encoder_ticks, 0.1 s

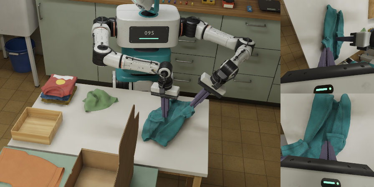R joints 92 3 -95 79 93 -81 101, 458 65 37, 2 7 -100, -43 -90 -7, 3. L joints 83 54 -77 91 114 -85 20, 470 195 105, -11 -49 -86, -25 -83 50, 3. Torso joints 284. Base. Camera 1839 -202 1184, -80 8 -59, 7 100 3
3092,2086,968,2950,3103,1122,3201,3,2998,2664,1170,3081,3346,1079,2279,3,284,0,0,2048

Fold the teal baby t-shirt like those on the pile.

3107,2118,976,2992,3112,1128,3207,4,2995,2664,1169,3081,3344,1082,2277,5,286,0,0,2048
